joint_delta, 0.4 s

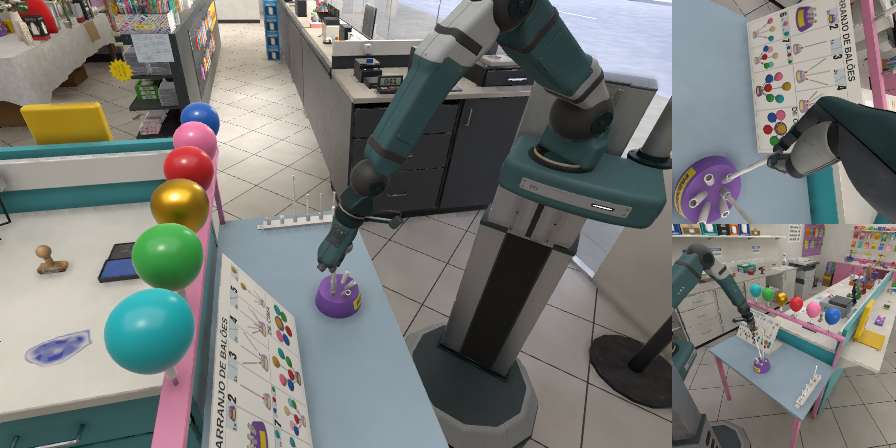R joints 39 47 106 3 -39, 468 -346 94, -31 -23 -92, 95 -13 -29, 0, tips 15 34 125, 16 53 126, 6 44 69. Torso joints 829. Base. Camera 978 -18 673, -67 -43 -60, -55 83 3

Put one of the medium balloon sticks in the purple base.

R504511500490501500t501507498i500500499m500500501 B500500500
